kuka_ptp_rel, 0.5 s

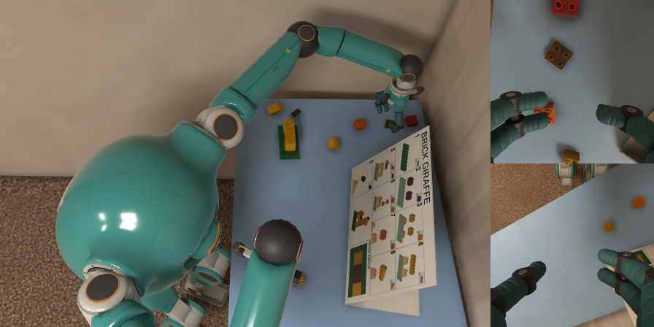R joints 128 52 -47 109 121 -115 7, 365 -75 354, 0 0 -100, 0 100 0, 55, tips 0 -37 145, 12 35 146, -12 35 146. L joints 81 102 -73 71 -72 76 -61, 449 630 78, -2 1 -100, 65 -76 -2, 45, tips 0 32 129, 12 -31 130, -12 -30 130. Torso joints 387. Base. Camera 441 -324 1253, -24 46 -86, 90 43 -2

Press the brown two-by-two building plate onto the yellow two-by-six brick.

R: GRIP(55.8)
L: PTP_REL {A1 -2.11, A2 -4.65, A3 0.68, A4 -11.33, A5 0.43, A6 0.29, A7 -25.81}
L: GRIP(45.6)
